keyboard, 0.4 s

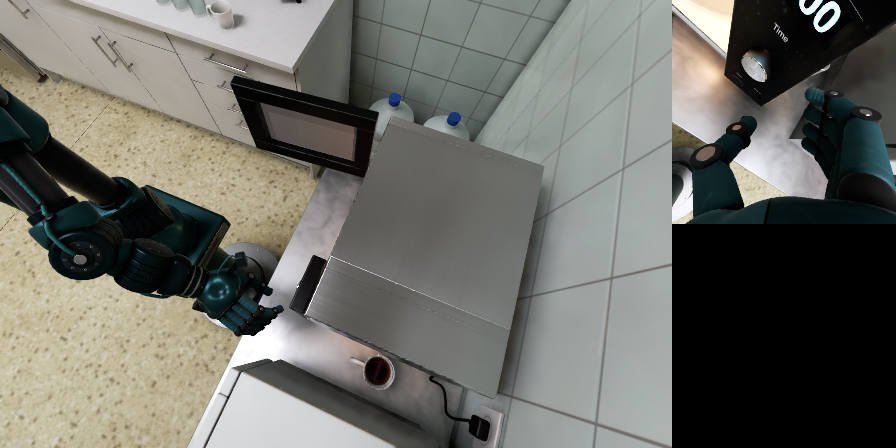R -154 688 71, 73 65 -21, 20 -50 -85, 53, tips 0 -41 144, 35 30 146, 12 30 146, -12 30 146, -35 30 146. Camera 1752, 0 94 35, 100 0 0

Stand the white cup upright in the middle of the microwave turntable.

> d17 f18 s35 i19 e22 l11 x14 thumb 0 5 0 index 0 -6 0 middle 0 -6 0 ring 0 -6 0 little 0 -6 0
